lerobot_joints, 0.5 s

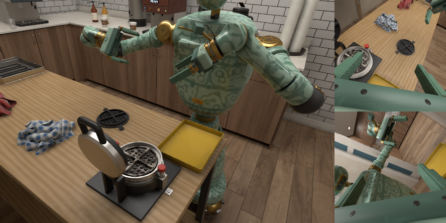R joints 35 63 -7 113 -55 87 -32, 392 -221 365, -9 99 -7, 61 0 -79, 110. L joints 82 38 -47 121 111 -85 -146, 463 35 345, 27 -75 -61, -93 -36 2, 110. Torso joints 290. Base. Camera 1044 348 604, -73 -43 -53, -53 85 4
{"right_j1.pos": 35.4, "right_j2.pos": 63.1, "right_j3.pos": -6.9, "right_j4.pos": 112.7, "right_j5.pos": -55.5, "right_j6.pos": 87.1, "right_j7.pos": -31.9, "right_grip.pos": 100, "left_j1.pos": 81.9, "left_j2.pos": 38.2, "left_j3.pos": -47.5, "left_j4.pos": 120.8, "left_j5.pos": 111.4, "left_j6.pos": -85.2, "left_j7.pos": -146.1, "left_grip.pos": 100, "t1.pos": 289.5, "forward.pos": 0.0, "left.pos": 0.0, "turn_left.pos": 0.0}

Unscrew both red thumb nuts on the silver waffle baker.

{"right_j1.pos": 25.1, "right_j2.pos": 58.8, "right_j3.pos": -13.3, "right_j4.pos": 115.7, "right_j5.pos": -36.7, "right_j6.pos": 57.2, "right_j7.pos": 13.5, "right_grip.pos": 100, "left_j1.pos": 83.3, "left_j2.pos": 40.0, "left_j3.pos": -52.4, "left_j4.pos": 119.6, "left_j5.pos": 111.3, "left_j6.pos": -93.0, "left_j7.pos": -150.9, "left_grip.pos": 100, "t1.pos": 289.6, "forward.pos": 0.0, "left.pos": 0.0, "turn_left.pos": 0.0}
